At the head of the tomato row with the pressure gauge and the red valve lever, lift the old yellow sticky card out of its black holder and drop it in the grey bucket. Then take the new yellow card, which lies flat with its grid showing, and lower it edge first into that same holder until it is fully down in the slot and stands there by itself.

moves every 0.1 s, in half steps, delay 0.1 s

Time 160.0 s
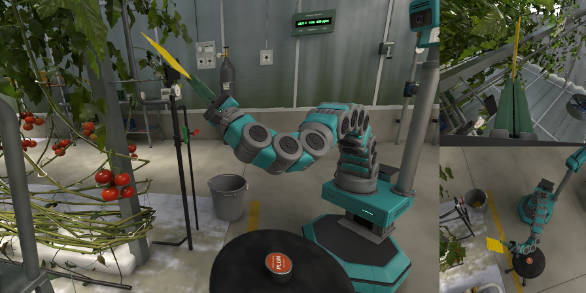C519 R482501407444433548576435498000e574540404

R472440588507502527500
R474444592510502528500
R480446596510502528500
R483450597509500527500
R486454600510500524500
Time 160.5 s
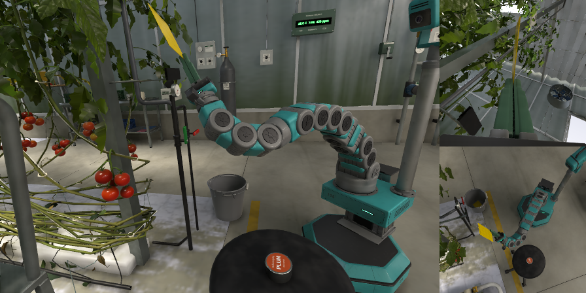C519 R476486432464417543590457492000e558541423

R485462602512502523500
R488470603513502520500
R489478605514502518500
R492484608514502518500
R491494606515502515500
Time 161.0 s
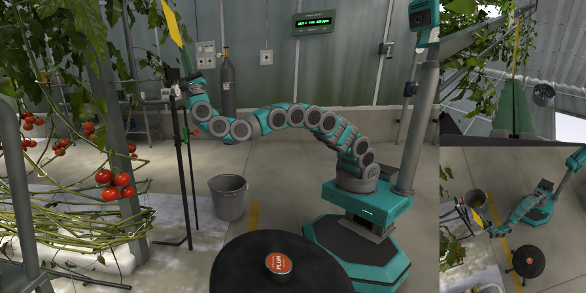C519 R472478460481408533596476487000e545543447

R492502603516502513500
R494508603518502512500
R494518603519502509500
R492526599519502505500
R490530589522502501500
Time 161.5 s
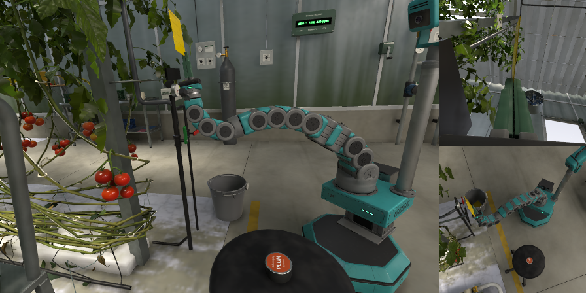C519 R470482485489402519597486482000e539549469

R483530572525502498500
R474522546520502496500
R467512521512502497500e470548541
R467504503e467556521
R471500504
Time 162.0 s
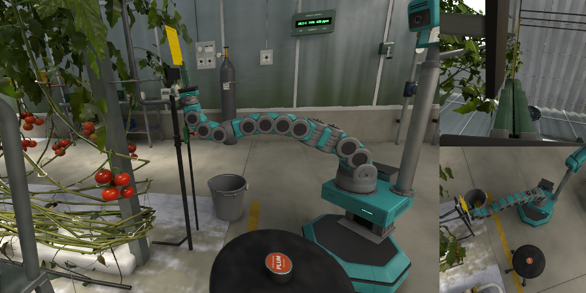C519 R462488499488401503597487478000e531562491

R480498500
R494498502
R503496501
hold
hold
